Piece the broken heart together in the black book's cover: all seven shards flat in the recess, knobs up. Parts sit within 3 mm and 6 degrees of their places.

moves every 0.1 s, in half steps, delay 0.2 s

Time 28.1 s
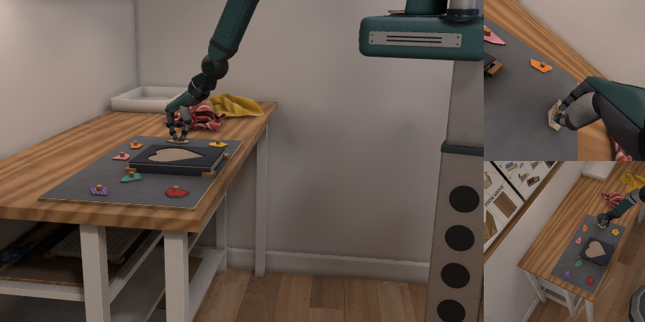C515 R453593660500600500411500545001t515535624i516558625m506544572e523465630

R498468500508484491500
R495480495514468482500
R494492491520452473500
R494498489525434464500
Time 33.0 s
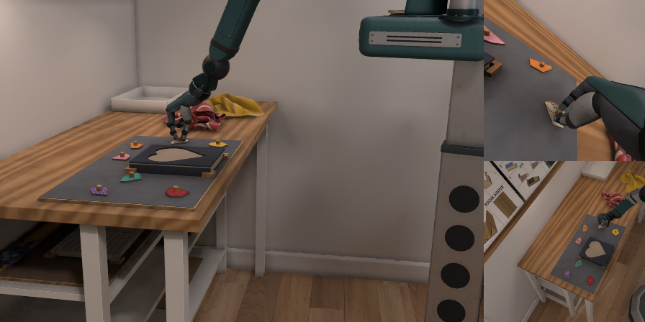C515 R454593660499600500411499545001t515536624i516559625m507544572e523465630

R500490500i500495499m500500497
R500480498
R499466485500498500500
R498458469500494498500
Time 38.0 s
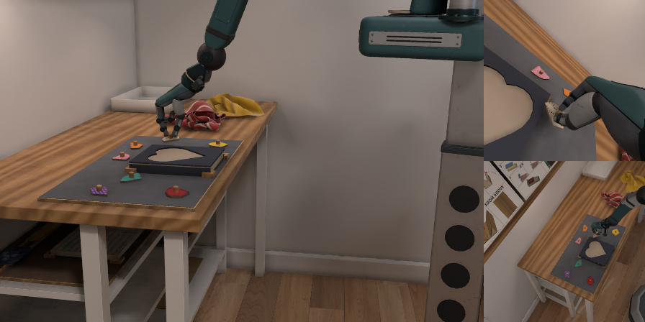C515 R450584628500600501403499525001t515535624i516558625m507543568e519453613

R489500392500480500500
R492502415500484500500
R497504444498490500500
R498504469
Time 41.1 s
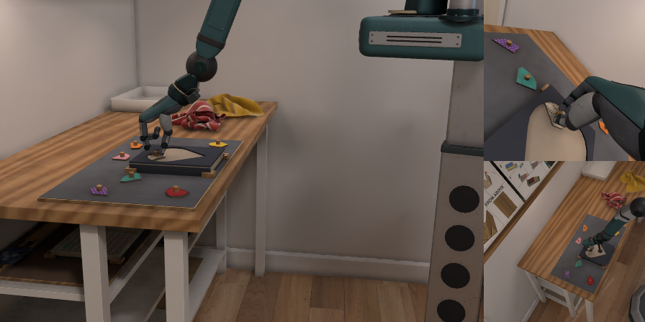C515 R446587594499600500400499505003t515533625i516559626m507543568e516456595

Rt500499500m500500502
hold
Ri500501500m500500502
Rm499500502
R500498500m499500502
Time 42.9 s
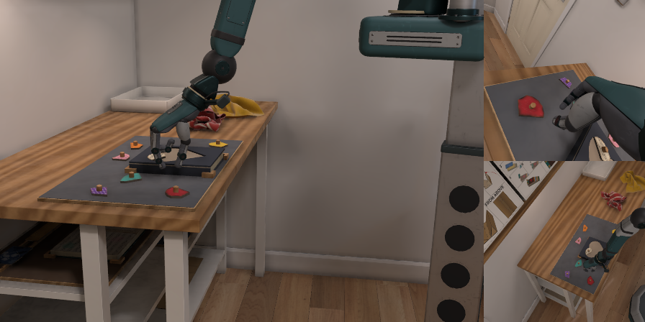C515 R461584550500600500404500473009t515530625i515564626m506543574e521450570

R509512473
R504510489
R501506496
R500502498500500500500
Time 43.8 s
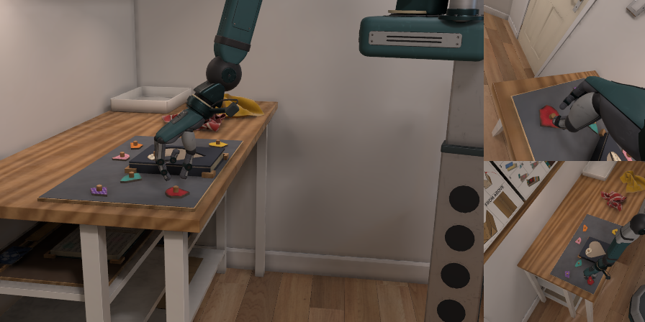C515 R464587543500600500405500468009t515530625i515564626m506543574e521452566

R500518500
R500520500
R500518500t500506500i500494500
R500514500
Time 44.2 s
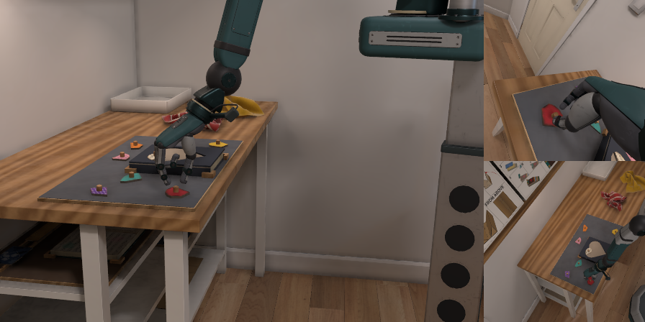C515 R464590543500600500405500468009t515530625i515564626m506543574e520455566

R500508500t500506500i501494500
R500504500t501503499i501496499
Rt501504498i501495498m500500498
R502502500t501505498i501494498m500500497
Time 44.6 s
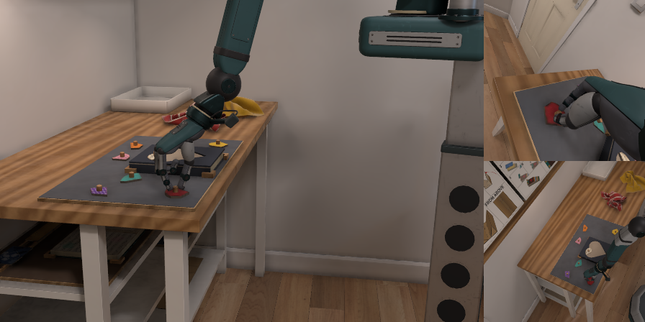C515 R464592542500600500405500468001t515535624i516558626m506543574e520457565

Rt500505499m500500497
Rm500500497
Rm500500497
hold
R500492502
R500480502
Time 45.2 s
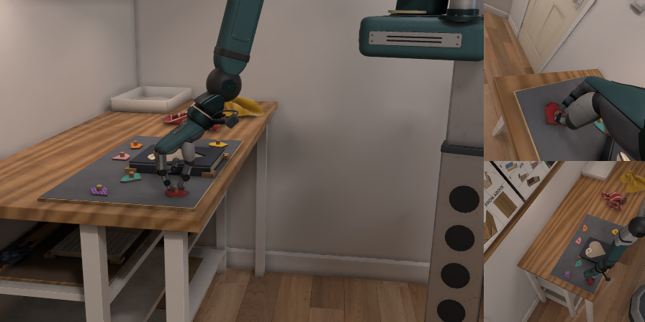C515 R464592542500600500405500468000t515535624i516558626m506543570e520457565

R498460510
R496446522500504500500
R491450547502508500500
R486464571504510501500t500502501i500500502m500500506
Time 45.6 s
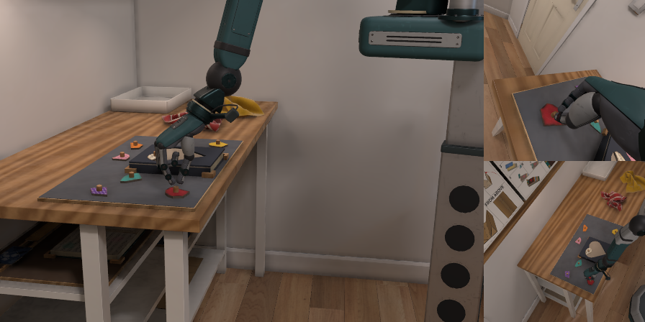C515 R464586544500600500405500469000t515539624i517553624m506543569e521450567

R487480555
R496494522t500503500i500497500
Rt500501500i500495499
R500500500t500504499i501493498m500500498
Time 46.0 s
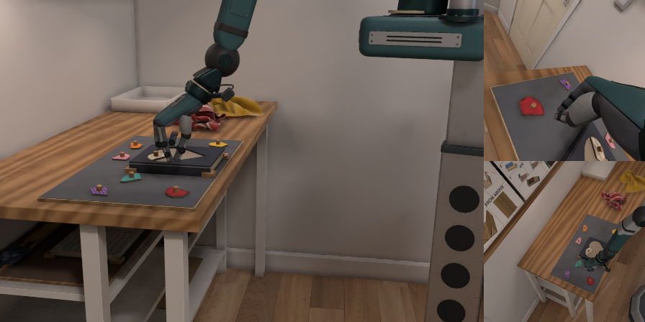C515 R461580555500600502404500474000t515540625i517554626m506543574e522446573

R500500500t500502499i500496499m500500498
Rt500496500i500504500m500500499
Rt500491500i499511500m500500501
Rt500491500i498516501
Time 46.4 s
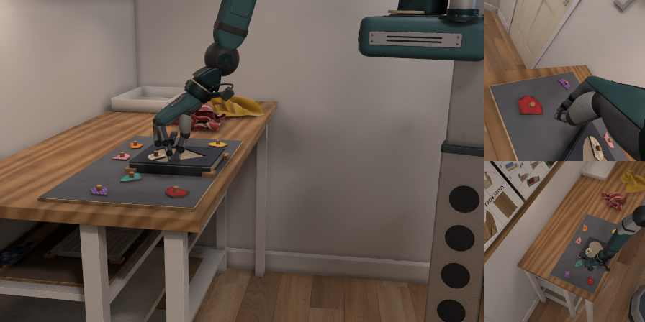C515 R461580555500600502404500473000t515540625i517552626m506543573e522446573

Rt500493500i498512500
Ri499505499
hold
Ri500499499
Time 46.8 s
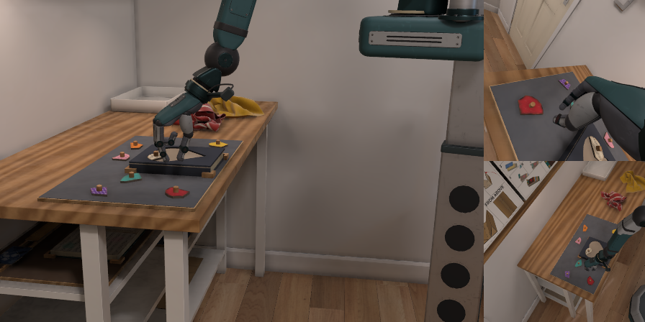C515 R461580555500600502404500473008t515531625i515564626m506543574e522446573

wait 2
R503502486500498500500
R504504470498496500500
R506514460498496500500
R507528456498496500500
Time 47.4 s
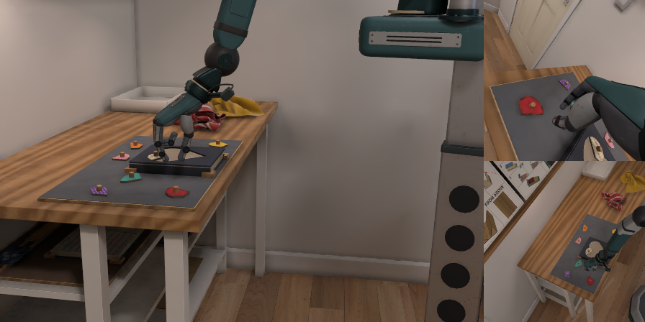C515 R462580554500600502404500473009t515530625i515563625m506543574e522446572

R504530468498496500500
R501520484
R503512494
R502506498
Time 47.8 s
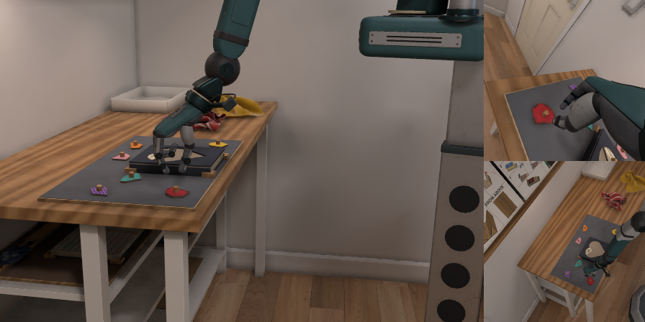C515 R462585546500600500405500470009t515530625i515563625m506543574e521451568

R500502500
hold
hold
R503500494
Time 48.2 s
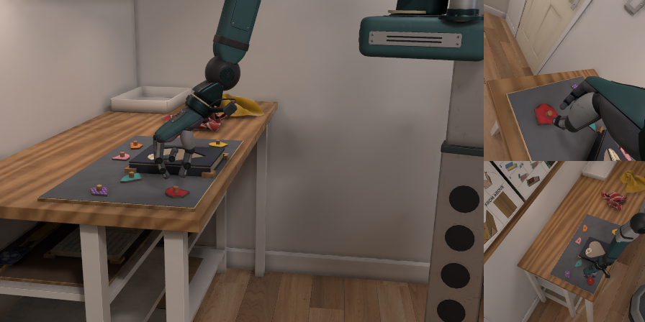C515 R463587545500600500405500470009t515530625i515563625m506543574e521452567

R504502491500498500500
R504508489
R504514489500498500500
R504520493
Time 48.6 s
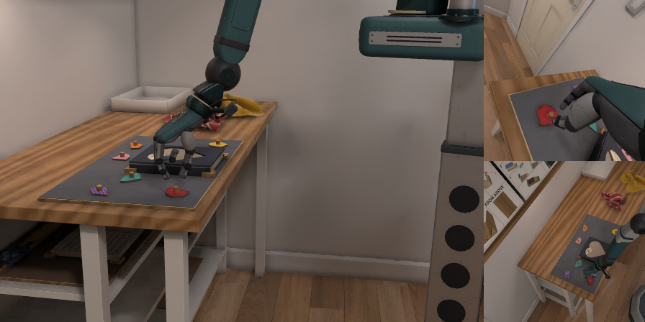C515 R463587543500600500405500469009t515530625i515563625m506543574e521453566

R500524498t500505500i500496500
R500520500
R500512500t500505500
R500506500t500502500i500497500
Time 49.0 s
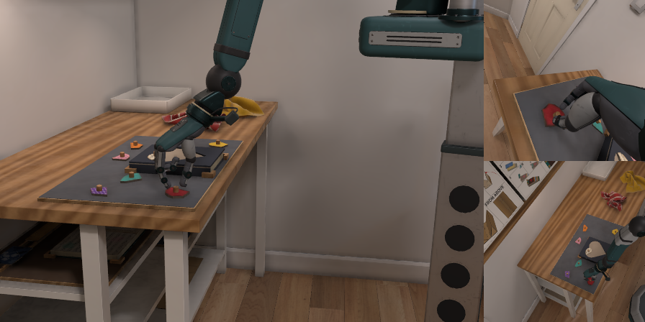C515 R464592542501600500405501468006t515532625i515562625m506543574e520456565

Rt500504499i500497499m500500499
Rm500500497
Rt500505499i500496499
Rt500504499m500500497
Rm500500497
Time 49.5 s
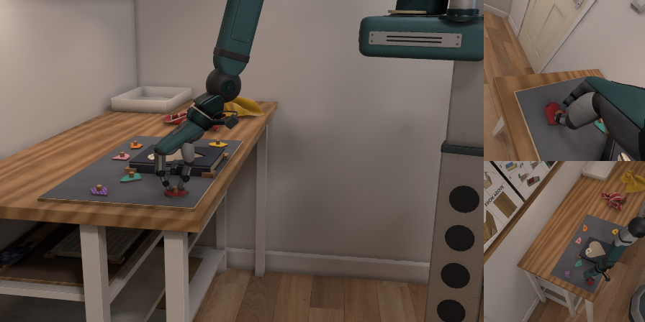C515 R464593542500600500405500468001t515535624i516559625m506544572e520458565

R502498500
R502490500m500500498
R500480502
R498462510
R496450522500504500500
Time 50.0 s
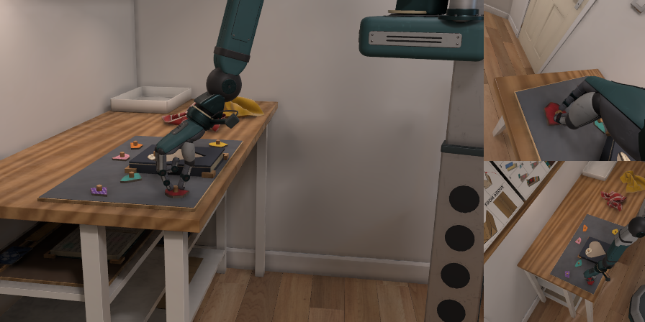C515 R464592542500600500405500468001t515536624i516559625m507544569e520457565

R491454545500510500500
R486466573500514500500
R481482598500520500500
R477494616500522500500
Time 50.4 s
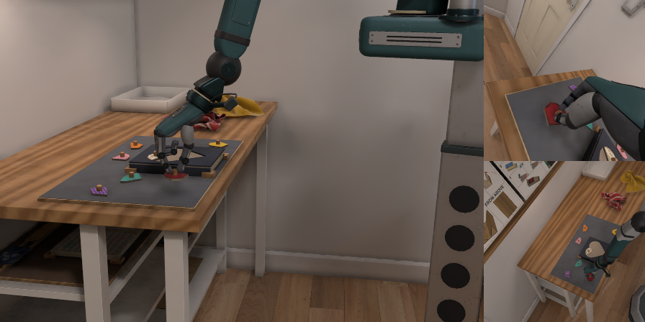C515 R462582549500600500404500473001t515536624i516559625m507544568e521447572

R476498624502524500500
R475500628502524500500
R477500630502524500500
R477500628500524500500
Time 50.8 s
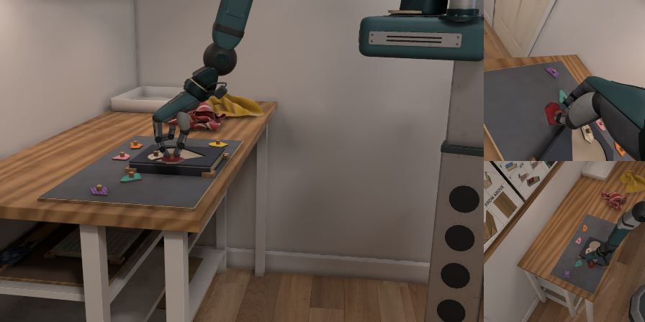C515 R458581570500600500401500487001t515536624i516559625m507544568e520446582

R479500618500522500500
R482502604500520500500
R487508579500514500500
R492512551502508500500
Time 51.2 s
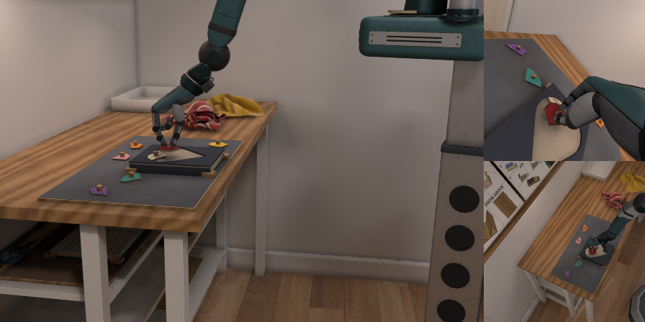C515 R453581599500600500400500507001t515536624i516559625m507544568e519448599

R497516528
R500520512
R501518504
R500512500
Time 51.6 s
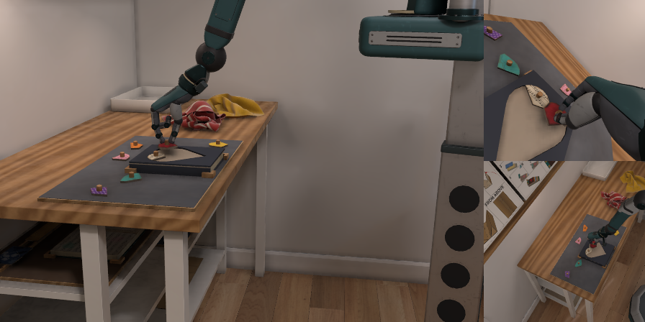C515 R451584608500600501401500512001t515536624i516559625m507544568e518452603

R498508500
R496504501
R493502503
R491500502
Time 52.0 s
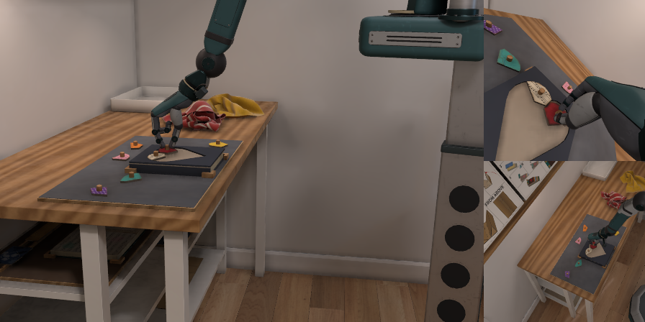C515 R451586608500600501401500512001t515536624i516559625m507544568e517454603

R492500500
hold
R498502500
hold
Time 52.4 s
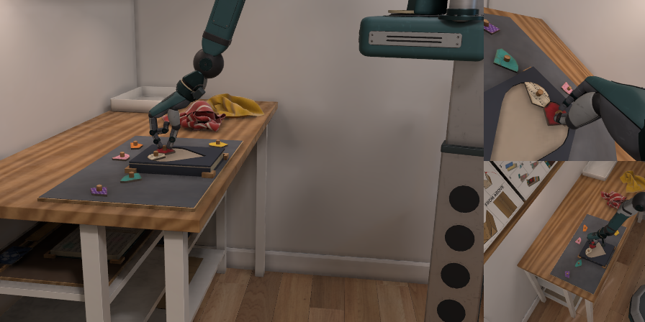C515 R449586609500600501401500512001t515536624i516559625m507544568e517455603

hold
Rt501503499i501498499
Rt500501500i500499500
Rt500499500i500501500
Rt500497500i499503500
Rt500495500i499505500
Rt500496500
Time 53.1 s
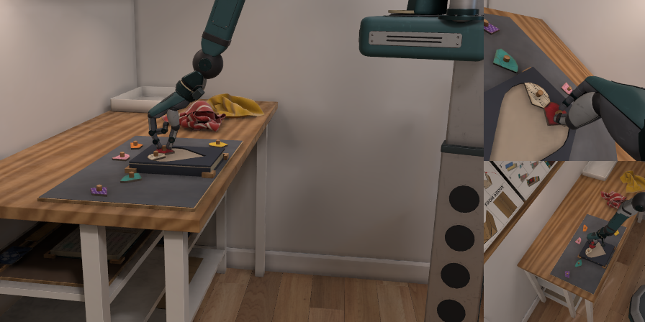C515 R449587609500600501401500512003t515534625i516560625m507544568e517455603

Ri500502500m500500502
hold
Rm500500502
R500494500m500500502
R496490501m500500502
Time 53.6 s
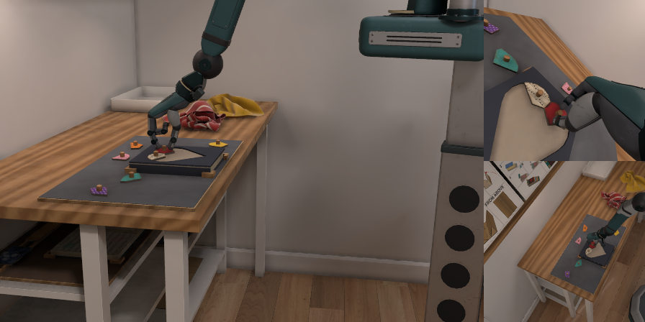C515 R449587609500600501401500512008t515530625i515563625m507544570e517455603

R481486504m500500502
R462486509498502500500m500500502
R432492513m500500502
R409498519500502500500
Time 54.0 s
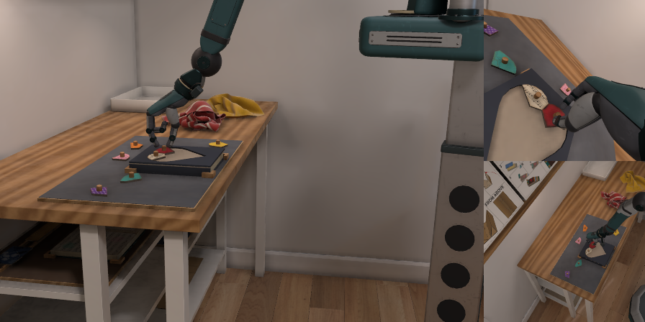C515 R447585609500600501401500512008t515530625i515563625m507543572e517454603

R404502520500502500500i500501500
R415502518500502502500
R438506512
R464512509500502502500
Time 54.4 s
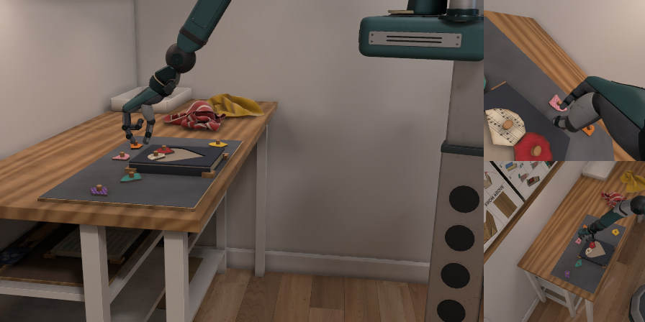C515 R428584613501600500401501514009t515530625i516564625m507543574e514467604

R483512505
R495508503
R500504500
hold
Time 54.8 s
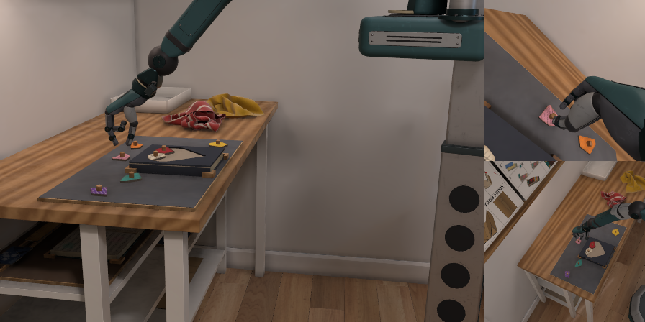C515 R421586614501600500401501515009t515530625i516564625m507543574e514474604

hold
hold
R500502500
R500506500
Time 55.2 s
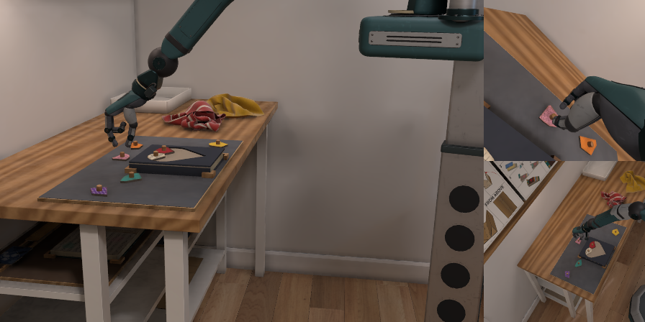C515 R421587614500600500401500515009t515530625i516564625m507543574e514474604

R500514500
R500518500
R500520500
R500520500t500506500i500496500
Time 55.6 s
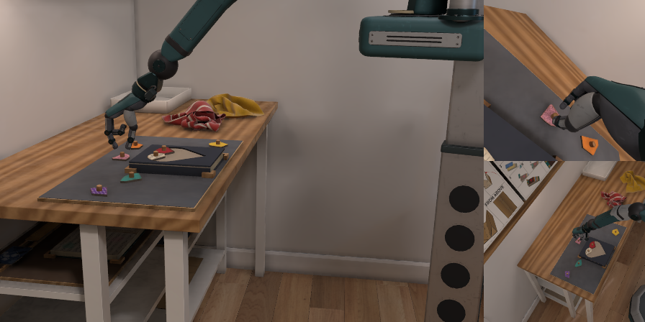C515 R421589614500600500401500515009t515530625i516564625m507543574e514475604

R500514502
R502508500i500495500
R502504500t500502500
R500502500t500504499i500496499m500500499
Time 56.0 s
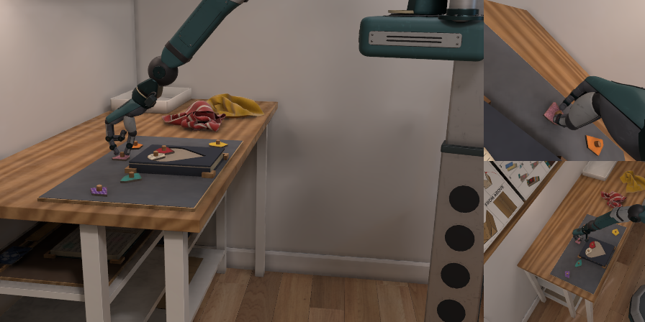C515 R421592615500600500401500515003t515534625i516561625m507543574e513479604

Rm500500497
Rt500505499i501496499
R500498500m500500497
R500490500m500500497
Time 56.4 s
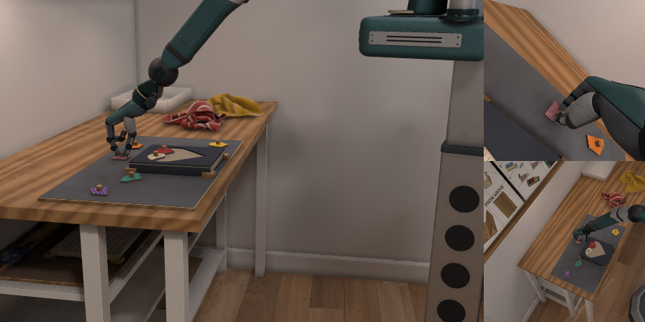C515 R421593614500600500401500515001t515536625i516559625m507544572e513480604

R500482500502498500500
R500478498509488496500
R499478496516474491500
R496486491527456485500
